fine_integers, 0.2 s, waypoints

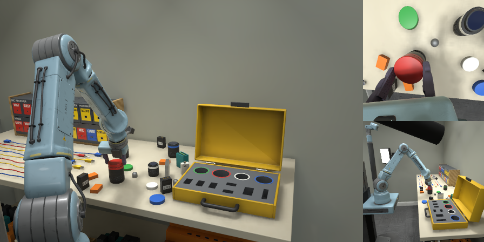R 560 154 83, 33 10 -94, 25 -97 -1, 58. Base. Camera -336 -465 544, 89 37 -27, 38 -93 -2
56034,15383,8276,-30163,-3796,-5338,5779,0,0,0

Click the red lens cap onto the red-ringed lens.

56095,15297,8358,-30289,-3821,-5374,6896,-12,0,1
